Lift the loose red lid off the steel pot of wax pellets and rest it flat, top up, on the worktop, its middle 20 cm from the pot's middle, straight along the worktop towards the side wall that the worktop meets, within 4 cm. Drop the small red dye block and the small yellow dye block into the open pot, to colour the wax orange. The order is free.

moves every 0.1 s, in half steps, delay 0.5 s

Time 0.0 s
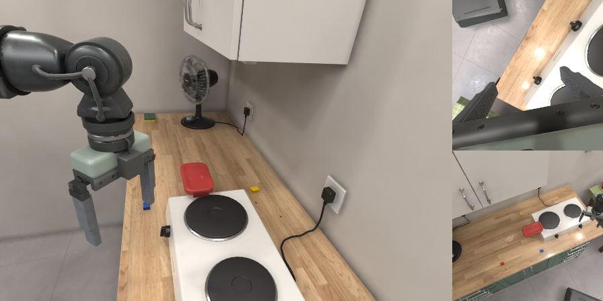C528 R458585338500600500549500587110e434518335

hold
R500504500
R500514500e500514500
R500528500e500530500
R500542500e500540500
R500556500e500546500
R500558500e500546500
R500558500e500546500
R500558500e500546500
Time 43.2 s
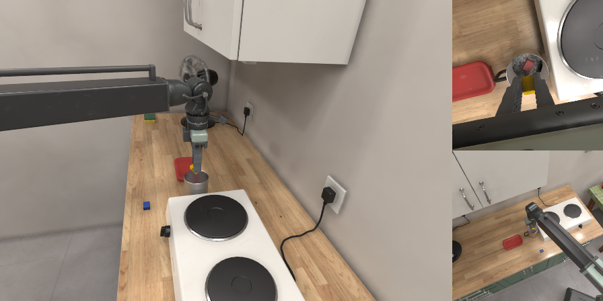C528 R483617433500600500524500403021e461550420

R500552500e502548499
R500546500e502546499
R500534500e502534499
R500516500
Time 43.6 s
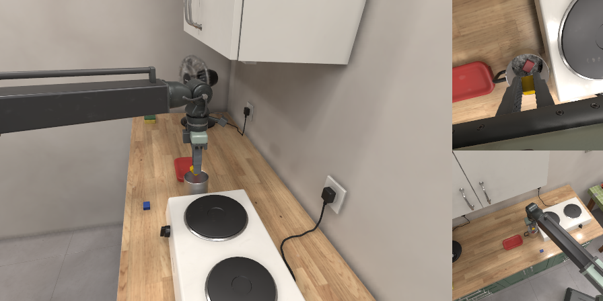C528 R483621433500600500524500403021e461554420

hold
hold
hold
hold
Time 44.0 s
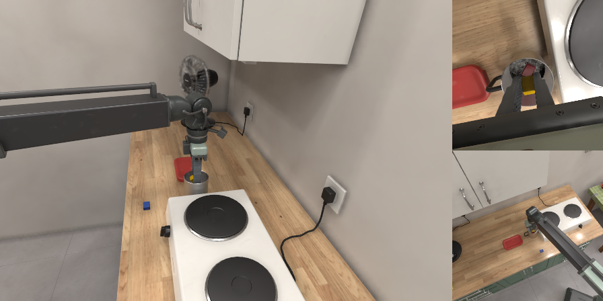C528 R483631433500600500524500403021e461563420

hold
hold
R500500500500500500510
R500500500500500500509
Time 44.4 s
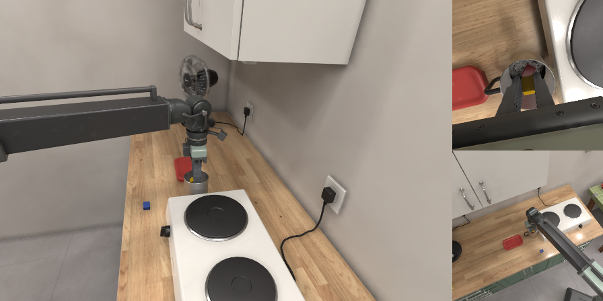C528 R483630433500600500524500403021e461563420

hold
hold
hold
hold
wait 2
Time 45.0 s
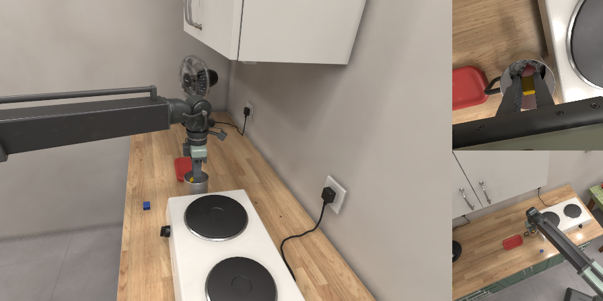C528 R483630433500600500524500403021e461563420

hold
hold
hold
R500498500
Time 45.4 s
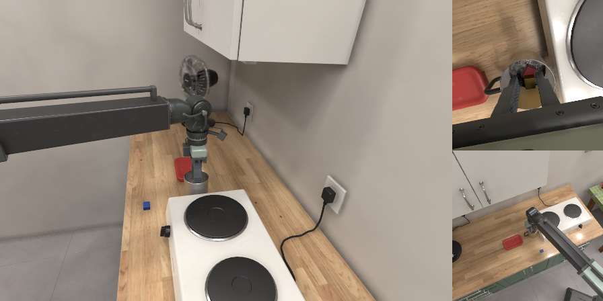C528 R483630433500600500524500403030e461563420

R500490500e502490499
R500474500e502476499
R499458498e502462499
R499444498e500454500
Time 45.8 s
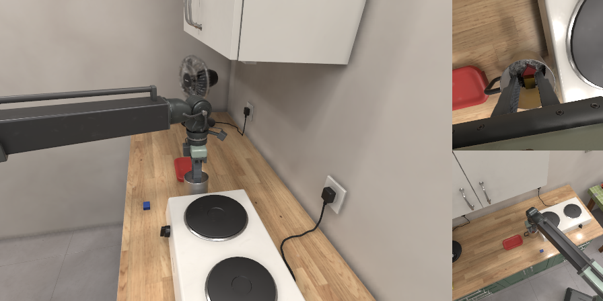C528 R483630433500600500524500403030e461563420

R500440500e500452500
R501440502e501454502
R500442500e501454502
R500450500e502454499
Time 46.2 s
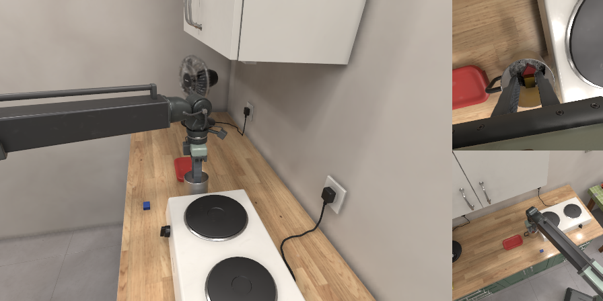C528 R483627433500600500524500403030e461559420

R500468500e502468499
R500488500
hold
hold
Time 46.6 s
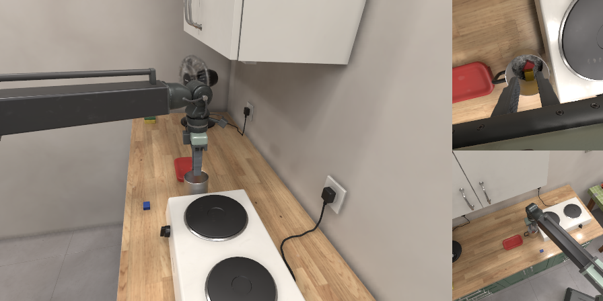C528 R483616433500600500524500403030e461549420

hold
hold
hold
hold
